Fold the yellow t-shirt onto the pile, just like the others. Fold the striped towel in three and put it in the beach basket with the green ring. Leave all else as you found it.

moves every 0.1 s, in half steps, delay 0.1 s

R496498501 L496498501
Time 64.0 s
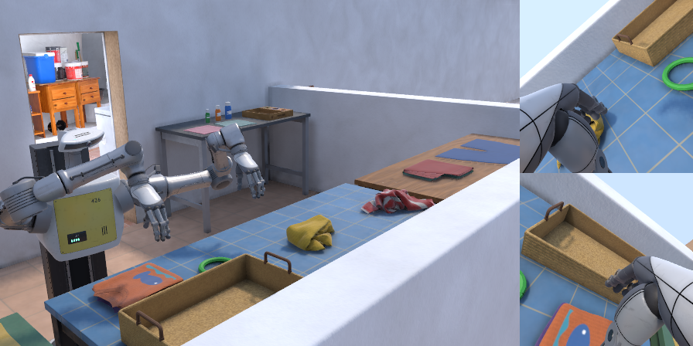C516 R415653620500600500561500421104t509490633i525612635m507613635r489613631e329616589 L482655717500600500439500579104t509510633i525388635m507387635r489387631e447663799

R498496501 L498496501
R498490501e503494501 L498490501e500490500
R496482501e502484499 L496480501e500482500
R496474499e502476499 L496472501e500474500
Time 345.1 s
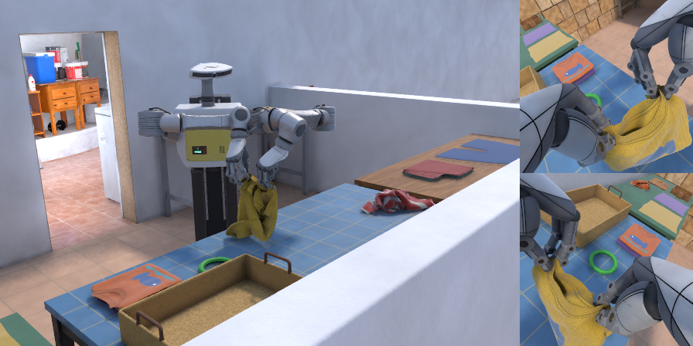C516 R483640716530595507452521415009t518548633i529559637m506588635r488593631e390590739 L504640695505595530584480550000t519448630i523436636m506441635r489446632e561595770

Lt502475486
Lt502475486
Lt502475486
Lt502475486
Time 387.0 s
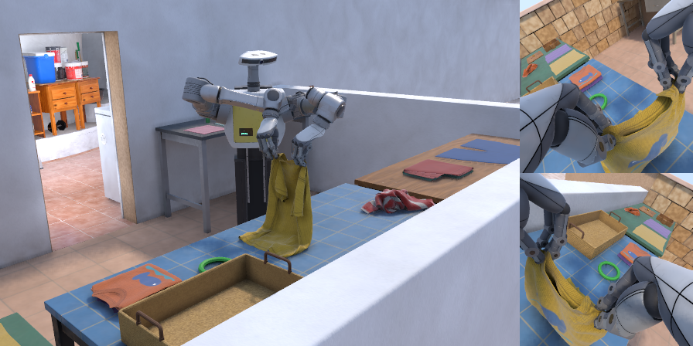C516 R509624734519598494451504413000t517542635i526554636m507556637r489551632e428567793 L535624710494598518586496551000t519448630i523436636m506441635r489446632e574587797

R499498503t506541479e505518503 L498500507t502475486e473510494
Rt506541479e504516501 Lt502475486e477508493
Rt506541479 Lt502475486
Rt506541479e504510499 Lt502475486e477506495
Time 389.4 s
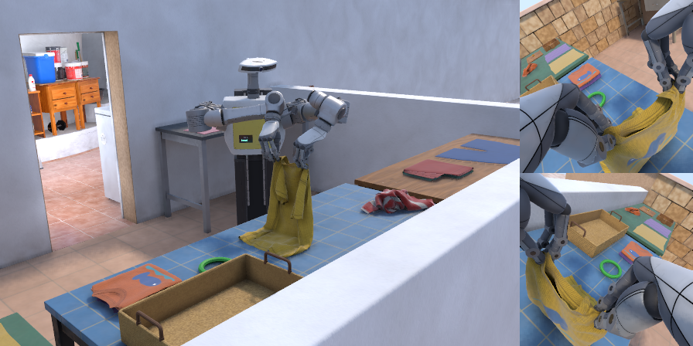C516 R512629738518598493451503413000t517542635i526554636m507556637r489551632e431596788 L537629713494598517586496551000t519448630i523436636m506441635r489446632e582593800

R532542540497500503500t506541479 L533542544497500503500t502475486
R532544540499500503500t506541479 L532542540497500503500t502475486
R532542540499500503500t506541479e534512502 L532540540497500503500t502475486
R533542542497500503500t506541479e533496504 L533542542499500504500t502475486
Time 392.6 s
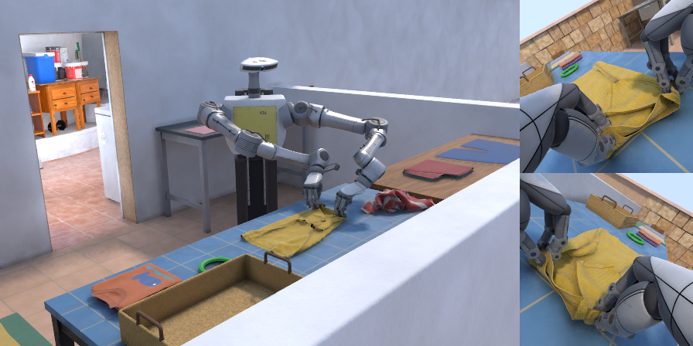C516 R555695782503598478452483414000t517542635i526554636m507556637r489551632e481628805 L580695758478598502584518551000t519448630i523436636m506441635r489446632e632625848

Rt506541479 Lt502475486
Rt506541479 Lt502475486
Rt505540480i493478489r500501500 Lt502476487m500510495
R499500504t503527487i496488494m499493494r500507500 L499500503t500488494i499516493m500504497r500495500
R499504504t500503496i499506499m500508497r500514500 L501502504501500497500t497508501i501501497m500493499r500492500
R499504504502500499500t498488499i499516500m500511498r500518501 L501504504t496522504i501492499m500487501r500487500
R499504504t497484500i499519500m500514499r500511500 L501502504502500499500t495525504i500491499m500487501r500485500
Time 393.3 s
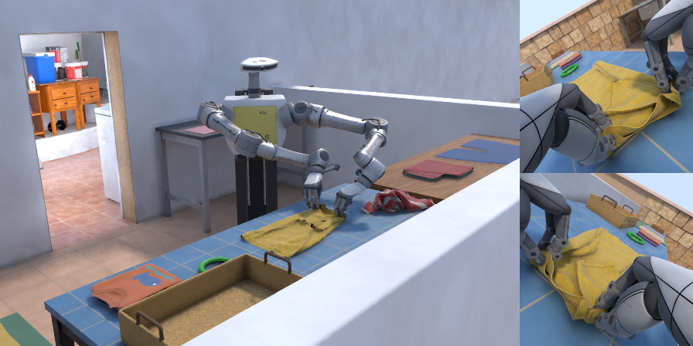C516 R555696783503598478452483414000t517543634i527557636m507558636r489557631e481628806 L580696759479598503585517551000t519448630i525436636m506439634r489442631e632625848

R501504504501500497500t497484501i498515499m500513500r500509500 L499502504502500499500t497519503i500490501r500490500
R501504504503498497500t499494500i499505499m500507500r500505499 L501502504501500497500t499507501i500497501m500498500r500494500
R499502504t500499500i499499500 L501504504503500497500t500501500
R499502504501500497500m500499501 L501504504t500498500i500501500
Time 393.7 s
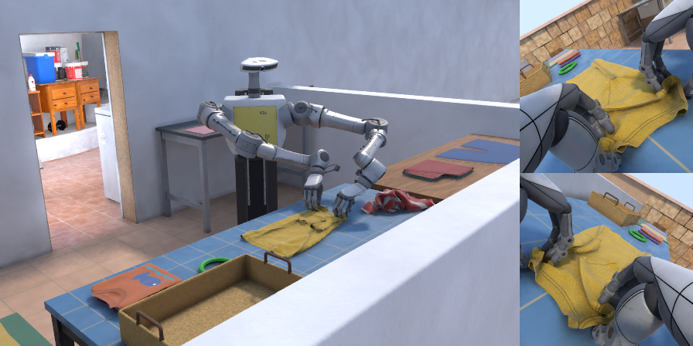C516 R556697783505598480452485413030t515527634i524575635m507574635r489572632e481629806 L581697759480598504585516551031t515473634i525426635m506427635r489428631e632625848

R501504504t501506500i500501500m499500500r500498500 L501504502501500497500
R501504504501500497500t501512498i500498499m500499499 L501502502501500497500
Rt501516497i500495499m500497499r500497500
Rt501510497i500496499 L499498503
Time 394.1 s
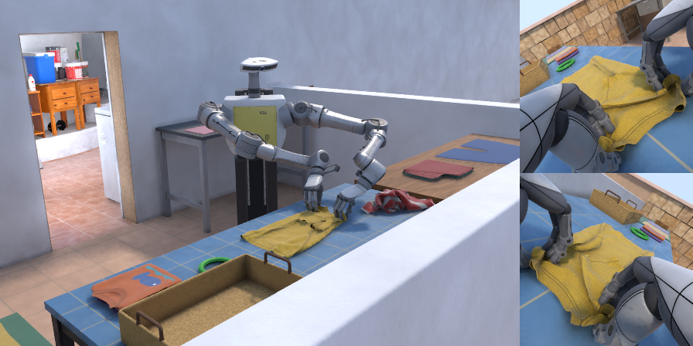C516 R556698784506598481452486413024t516533634i524573635m506573635r489571631e480630806 L581698759481598506585513551028t515472634i525427635m506427635r489427631e632625848

Rt499503499m500498500r500498500
Rt499498501i500501500r500498500
Rt498495502i500502501
Rt499495502i500502501m500500501
Rt499496501i500502501r500499500
R496498501 L496498501
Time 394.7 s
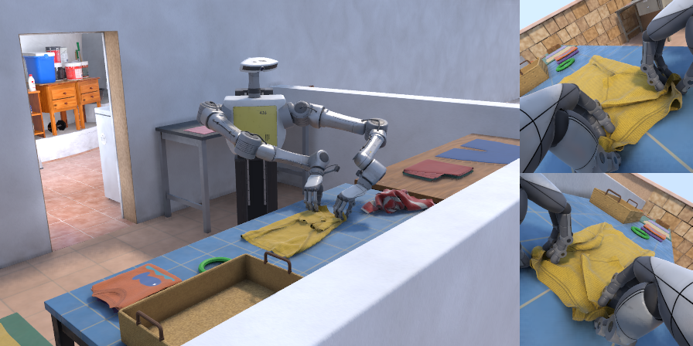C516 R556698784506598482452487413017t516537633i524571635m506571635r489568631e480630806 L581698759481598506585513551028t515471634i525427635m506427635r489427631e632625848

Rr500499500
Rr500499500
R498498501t500499501 Lr499499500
hold
R501498504502500499500 L501498504501500497500
R505500509503500497500r500499500 L505498509503500497500
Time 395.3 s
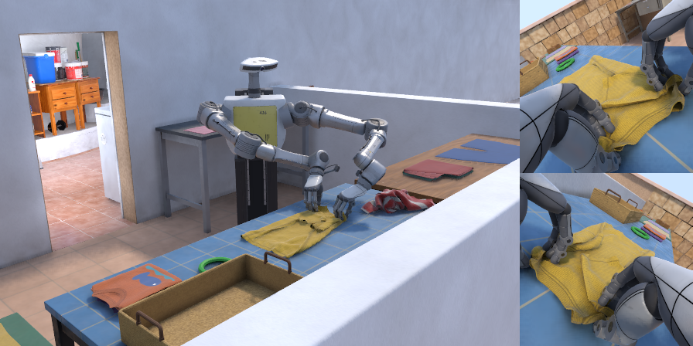C516 R556698784506598482452487413020t516535634i524572635m506570635r489567631e480630806 L581698759481598506585513551028t515471634i525427635m506427635r488426631e632625848

R508500512503500497500m500499500 L508498512503500497500
R508500512505500496500 L508498512505500496500
R508500512505500496500m500499500 L508500512504500494500r501501500
R508500512504500494500 L508500512504500494500
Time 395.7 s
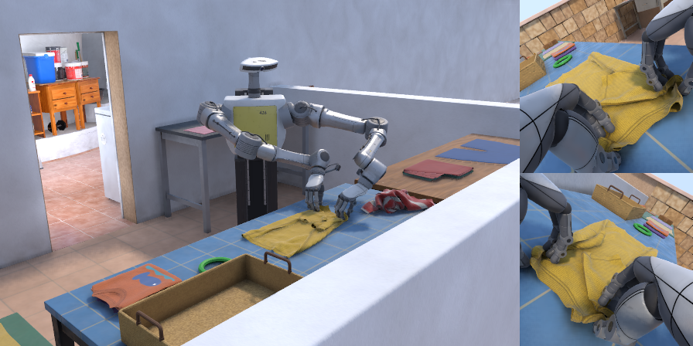C516 R558698785509598485452491413020t516535634i524572635m506570635r489566631e481631806 L583698761484598509585509551028t515471634i525427635m506427635r488426631e632624848

R509500514504500494500 L509500514504500494500
R509500514504500494500 L509500514505500496500
R506490511506500494500 L505488509504500494500
R502474506508500493500e494480489 L501472504508500493500r500501500e496478489
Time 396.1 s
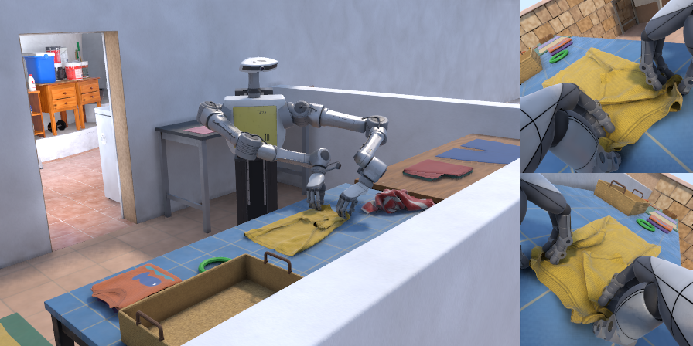C516 R561698788512598488451495413020t516535634i524572635m507570635r489566631e481631807 L586698764487598512586505552028t515471634i525427635m507427635r489426631e633623849

R498460501508500491500e492456482 L498460501510500491500
R496454499510500491500i500499500e491446480 L494454500510500491500
R496452499510500491500t499496500i500498500m500501500r500505500e492442482 L494454502510500491500
R496454499510500491500t499494500i500501500m500503500r500507500e488444483 L496454501510500491500
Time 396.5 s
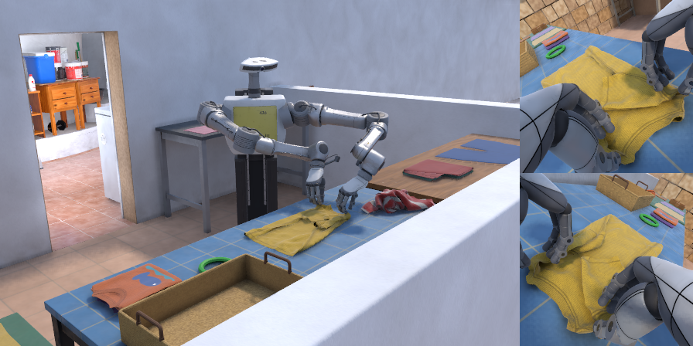C516 R561690788518598494451504413020t516535634i524572635m506570635r489566631e478624803 L586690764494598518586496552028t515471634i525427635m506427635r489427631e633617847

R487446498510500491500e476432478 L497446490510500491500
R471434495511500490500e462424472 L495432472511500490500
R460424492513500489500e443436468 L491424461513500487500
R457420491515500487500e434454471 L488420458513500487500e478488463
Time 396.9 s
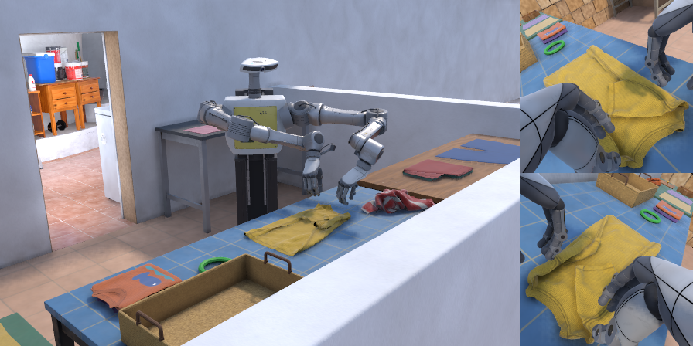C516 R558678787526597501452514414027t515529634i524573635m507573635r489573631e473609798 L586678760501597526585486551028t515471634i525427635m506427635r489427631e631612842

R457422491515500487500 L490422461513500487500e461476437
R460422492513500489500 L493422460515502487500e451464434
R458422493513500489500 L493420458512502486500
R457424491513500487500 L491424461512500486500
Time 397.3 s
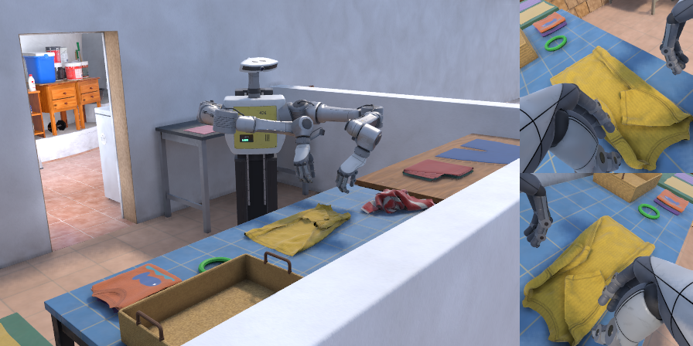C516 R549662786535593511454527416028t515529634i524573635m507573635r489573631e458600792 L585662751510593535583473549028t515471634i525427635m506427635r489427631e623606830

R457422491515500487500 L491424461512500486500
R458424493515500489500 L491424459513500487500
R458424493513500489500 L491422459513500487500
R460424492513500487500 L491422461512500486500
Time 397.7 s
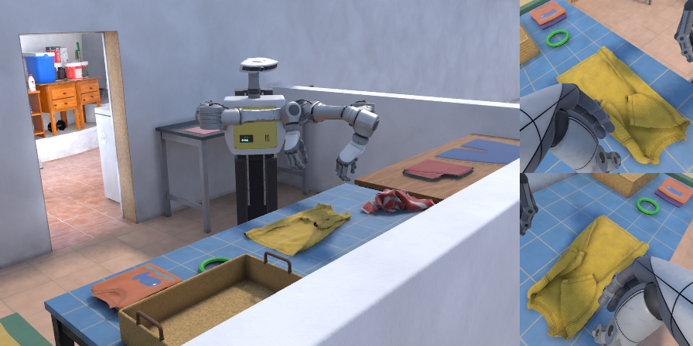C516 R541645784543588520456540419028t515529634i524573635m507573635r489573631e443595789 L584645743518588544580461546028t515471634i525427635m506427635r489427631e611599817

R462430493513500487500 L493430465512502486500
R467438494511498490500 L493440471511502488500
R471446495508498493500 L493446473509500489500
R480462498504500494500 L495464485506500492500
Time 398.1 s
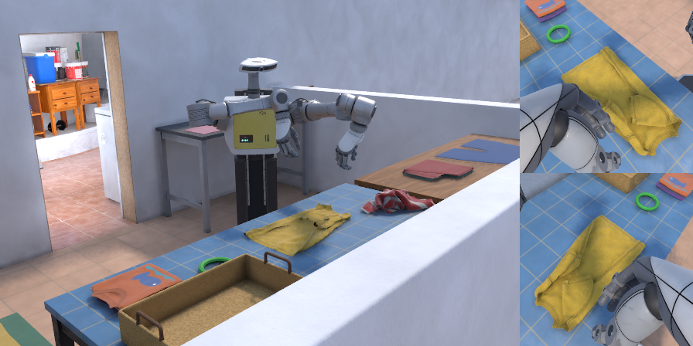C516 R534631782550582527461550423028t515529634i524573635m507573635r489573631e432591789 L583631735525582551576451542028t515471634i525427635m506427635r489427631e591591804

R490482501503500497500 L494484502
hold
hold
hold
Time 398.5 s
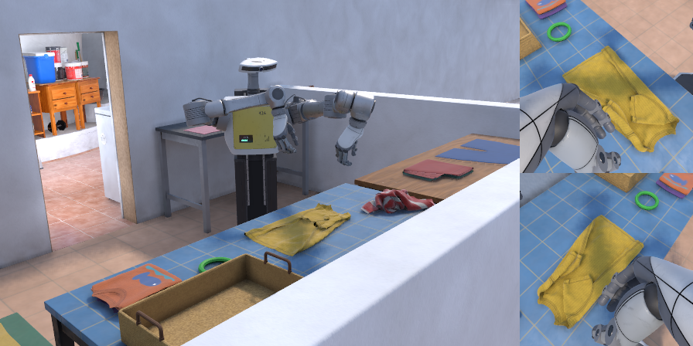C516 R532627782552581529462552424028t515529634i524573635m507573635r489573631e428589789 L583627733527580553575448541028t515471634i525427635m506427635r489427631e577587799

hold
L492500507
R494500502
R496500501
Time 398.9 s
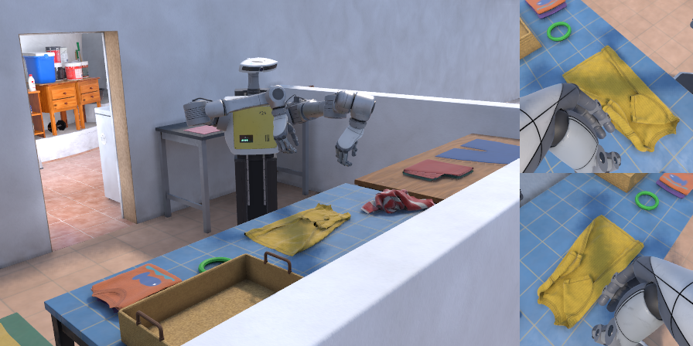C516 R532628782552581529462552424028t515529634i524573635m507573635r489573631e428589789 L583628733527580553575448541028t515471634i525427635m506427635r489427631e577588799

hold
hold
hold
hold
B502496505
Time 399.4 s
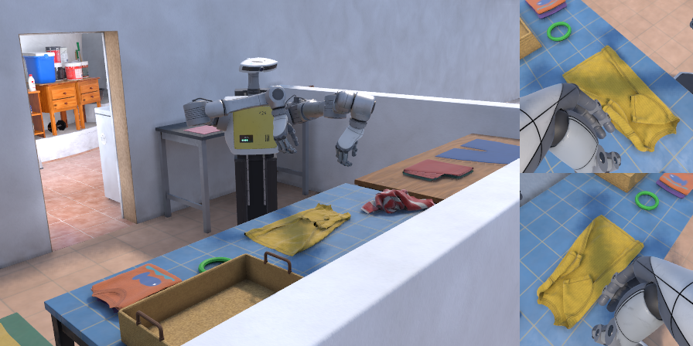C516 R532628782552581529462552424028t515529634i524573635m507573635r489573631e428589789 L583628733527580553575448541028t515471634i525427635m506427635r489427631e577588799

B505490515
B509481527
B512473538
B516466548
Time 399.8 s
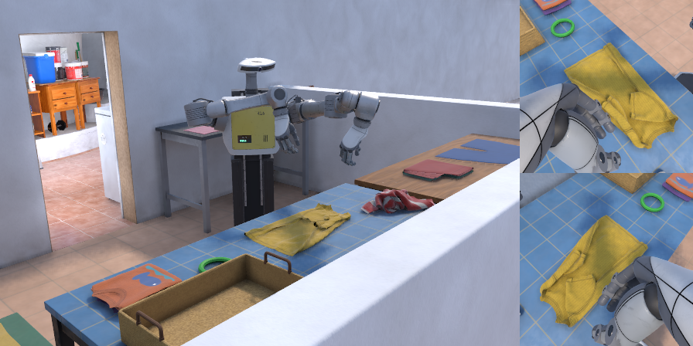C516 R534628782550581532466552422028t515529634i524573635m507573635r489573631e429590784 L588628736524581554573448545028t515471634i525427635m506427635r489427631e577588801

B520461557
B523456565
B524452571
B526449576
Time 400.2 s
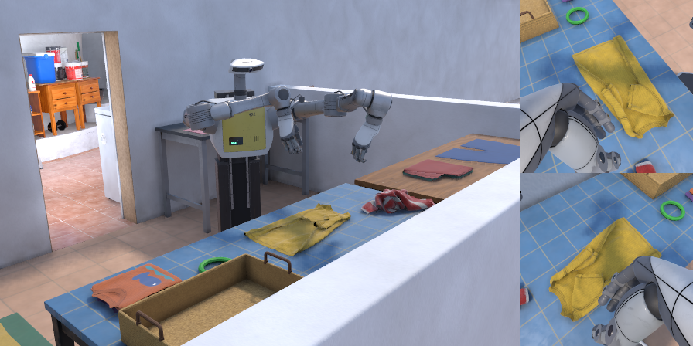C516 R539628782543581540480552417028t515529634i524573635m507573635r489573631e435590767 L599628746514581558563448557028t515471634i525427635m506427635r489427631e578588808

B528447578
B528446579
B527447578
B526450575
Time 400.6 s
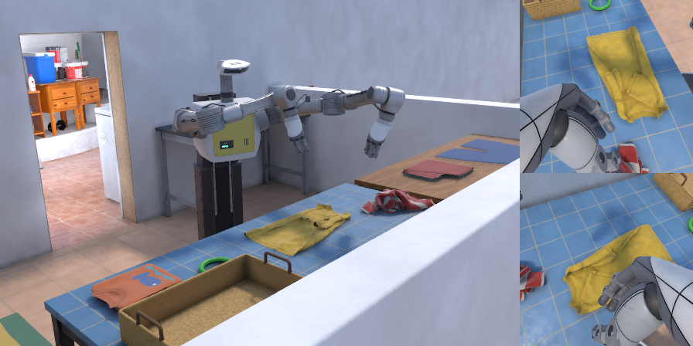C516 R544628784533581549500552415028t515529634i524573635m507573635r489573631e447590746 L612628763500580559548448570028t515471634i525427635m506427635r489427631e577588818

B525453570
B522457563
B519462555
B515469546
